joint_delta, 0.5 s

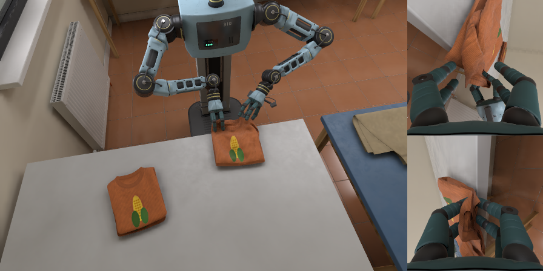R joints 67 33 -105 127 2 -92 -77, 454 -65 811, 83 0 -56, -56 0 -83, 3, tips 18 -12 130, 19 7 128, -19 7 128, -19 -12 130. L joints 38 65 -71 133 15 -28 -135, 435 64 838, 60 -65 -47, 32 -34 88, 64, tips 19 40 131, 19 -40 131, -19 -40 131, -19 40 131. Torso joints 613. Base. Camera 1074 -167 1753, -53 2 -84, 15 99 -6

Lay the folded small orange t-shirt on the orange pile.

R499500500499501501500497t500526485i500469478m500469478r500537474 L412509548568366400616501t500500500i500500500m500500500r500500500 B500500500
